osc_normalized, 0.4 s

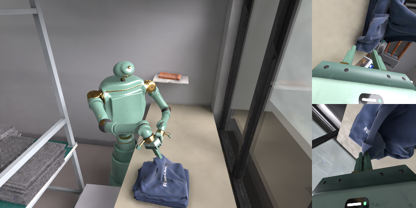R 690 -49 1064, 44 27 -85, -84 -22 -50, 3. L 456 80 885, 61 -61 -52, 37 -36 86, 47. Base. Camera 1395 -517 1877, -75 47 -47, 53 85 1

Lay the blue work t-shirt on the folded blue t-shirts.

[0.000, 0.000, 0.000, 0.000, 0.000, 0.000, 1.00, -0.020, -0.144, -0.081, 0.128, 0.145, 0.047, 0.23, 0.000, 0.000, 0.000]
